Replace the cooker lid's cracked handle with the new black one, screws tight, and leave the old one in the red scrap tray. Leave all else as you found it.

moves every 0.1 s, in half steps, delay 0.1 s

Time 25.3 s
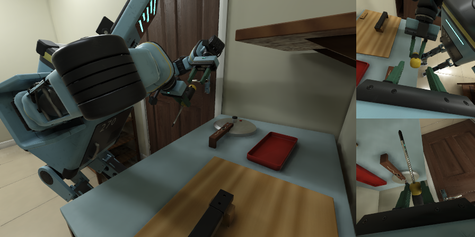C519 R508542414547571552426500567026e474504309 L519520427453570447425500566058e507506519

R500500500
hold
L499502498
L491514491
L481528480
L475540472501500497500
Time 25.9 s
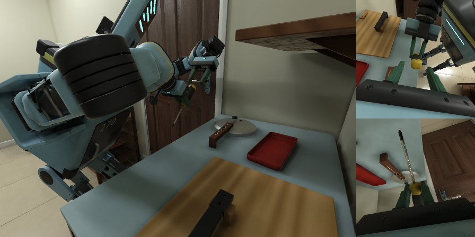C519 R508542415548571552426500567026e474504310 L518521426453570447425500566058e507507519

L470546468e504508496
L470548466e504508498
L471544470
L477534476499498498500
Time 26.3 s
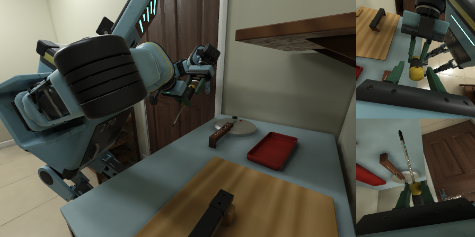C519 R508542415548571552426500567026e474504310 L512531419454571447425501566058e509509518

L485524483
L492512493
hold
L500500500
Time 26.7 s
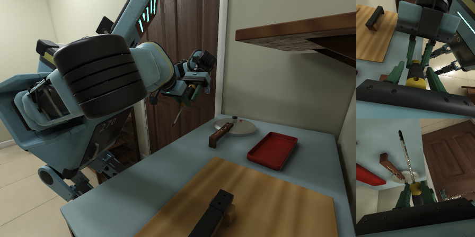C519 R508542415548571552426500567026e474504310 L508536416455571447425501566058e509511517

hold
L500500500502500499460
L500500500502500499460
L500500500500500500460
L500500500500500500462
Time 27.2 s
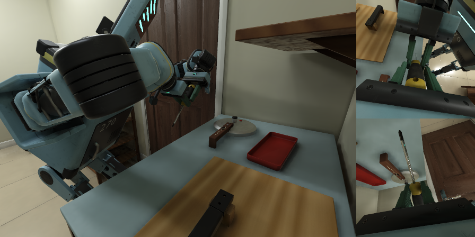C519 R508542415548571552426500567026e474504310 L508537416455572447425501566038e509511517

hold
L500500500
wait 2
R500500500500500500528
hold
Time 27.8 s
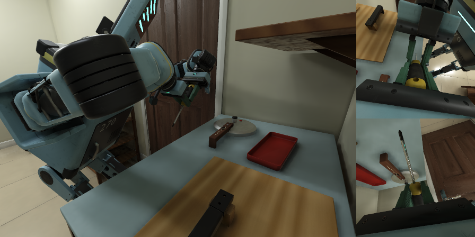C519 R508542415548571552426500567026e474504310 L508537416455572447425501566033e509511517

hold
hold
hold
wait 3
R495492494
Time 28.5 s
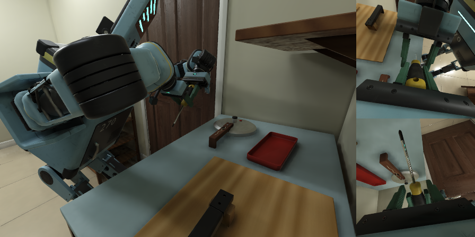C519 R508542415548571552426500567054e474504310 L508537416455572447425501566033e509511517

R486480485
R478464473503500501500
R469450460504504503500
R474456453509516513500
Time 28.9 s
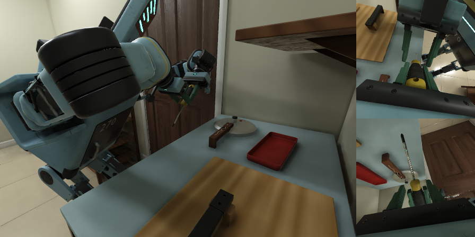C519 R505537411547571553426500567054e471502306 L508537416455572447425501566033e509511517

R496480455519536529500e469494469
R514502462524550539500 L508500503499504498500
R527516469528554542500 L517498507500512491500
R531522473528554542500 L529496513502522481500
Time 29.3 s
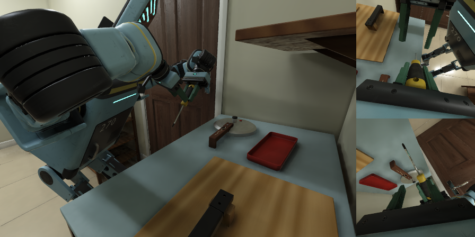C519 R503532402547573550446479581054e464501299 L509537416455572447425502567033e510511516

R529524472528554542500 L542492517501532470500e507484479
R529524472527554540500 L551490521501538466500e506478477
R530524474527554540500 L556490523502542463500
R530524479527554540500e498514492 L561490523501546462500
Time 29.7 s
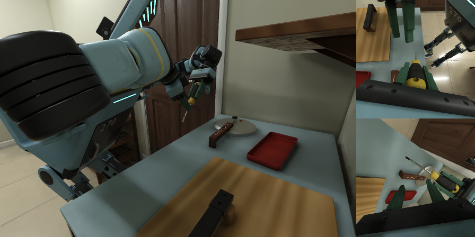C519 R510537396543577548493450586054e464506297 L517535419459581458444514581033e511508512

R530526480526556538500e502510499 L562490525501546462500
R530526487523558538500e507506505 L562488525503546461500
R527530500523558538500 L562488525504548464500
R527532509523558538500 L562490525506550468500e506484472
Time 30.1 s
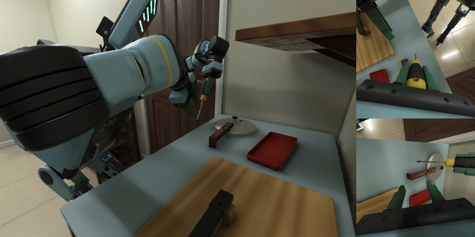C519 R516542392540580546543440567054e464508297 L531533425472592471480524595033e513505507

R530532510523560538500 L561488523509550469500e504482473
R528532511522560536500 L561496523512552470500e503482474
R528534511521560537500 L558506522513552473500
R528532511520562535500 L554514522513548478500
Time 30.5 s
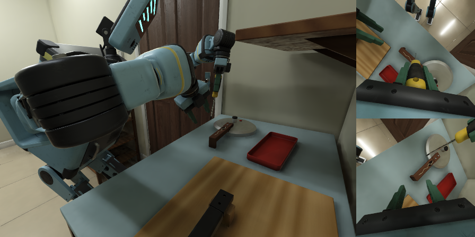C519 R522550394536583543582450528054e469510301 L544531430486598485523518596033e514502501

R528532511519562533500 L546520520513542482500
R528532511521562532500 L534518514511532486500
R528532511521562532500 L522514509508522489500
R526530512518558531500 L512508505504514494500
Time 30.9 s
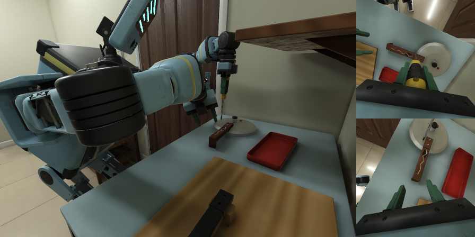C519 R529557396533586539594473480054e474513307 L554534434497600498553503585033e515502497

R522526509514552529500e515504521
R517520507511540521500
R512512505509528513500 L500500500
R506508504506516508500
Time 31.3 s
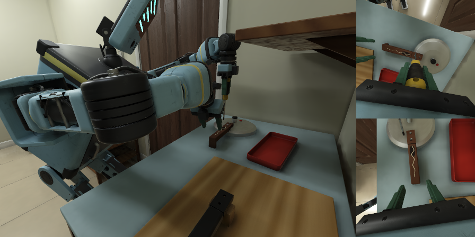C519 R533562398530588537584494446054e478515312 L555536435500600499558501581033e515503497

R503504501
hold
hold
R503514505
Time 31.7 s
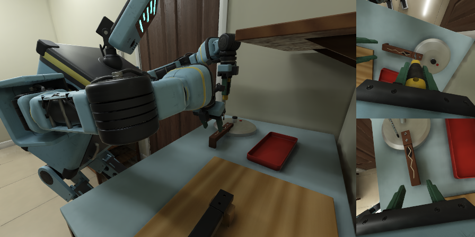C519 R534564398529588537578501438054e479516312 L555536435500600499558501581033e515503497

R506528513497500499500
R509536518
R511534517
R509530513
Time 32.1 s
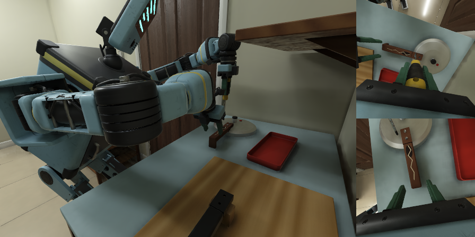C519 R536569401529588536578499438054e480518315 L555536435500600499558501581033e515503497

R508526512
R507524510
R507524510
R506520508
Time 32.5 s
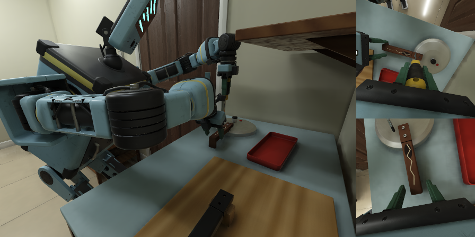C519 R537575403529588536578499438054e482522318 L555536435500600499558501581033e515503497

R505516506
R504510504
hold
hold
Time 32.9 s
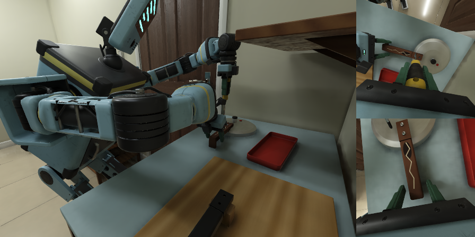C519 R539578405530588536578499438054e483524319 L555536435500600499558501581033e515503497

hold
R500500500500500500460
R500500500500500500460
R500500500500500500460
R498500501500500500460
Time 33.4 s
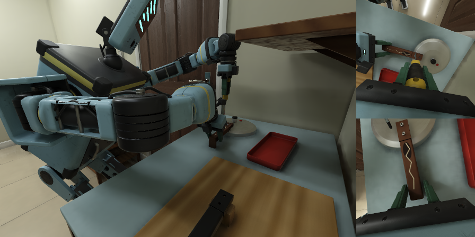C519 R539578405530588536578499438033e483524319 L555536435500600499558501581033e515503497

hold
hold
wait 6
L511502490502500499500
L522504482
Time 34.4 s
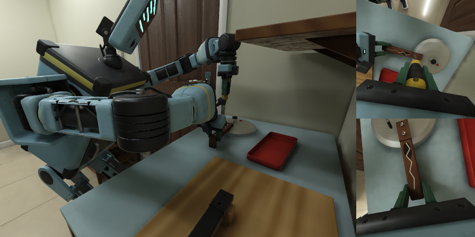C519 R539578405530588536578499438032e483524319 L556536435500600499558501581033e515503497

L522506482
L514508488
L506510495
L502512499
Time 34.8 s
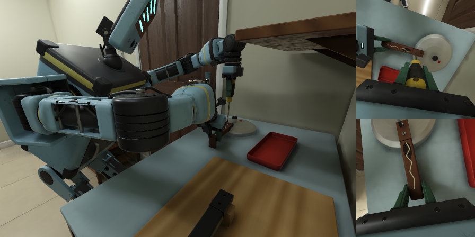C519 R539578405530588536578499437032e483524319 L560537432500600500558500581033e516503492

L500514500
L500512500
L500506500
L500502500
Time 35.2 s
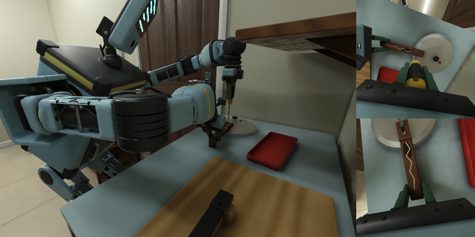C519 R539578405530588536578499437032e483524319 L560540432500600500558500581033e517505492

hold
hold
L498502501
L498506501
hold
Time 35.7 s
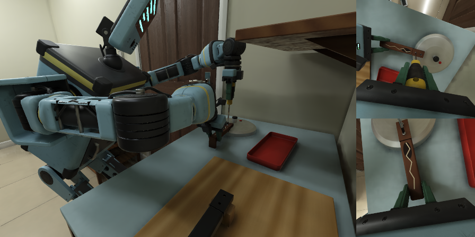C519 R539578405530588536578499437032e483524319 L560541432500600500558500581033e517505492

hold
L500506500502450499500e496492502
L500508500501402497500
L501508502501384497500e497494504
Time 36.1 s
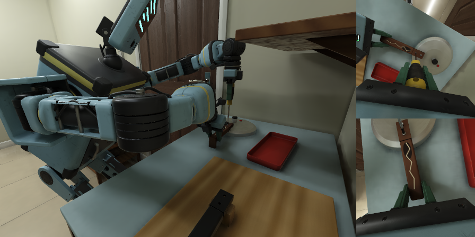C519 R539578405530588536578499437032e483524319 L559541432501600500536499593033e517504493

L501508502500382500500e496490502
L501508502500380500500e496490502
L500508500502382499500e497492499
L500508500502382499500e500494496
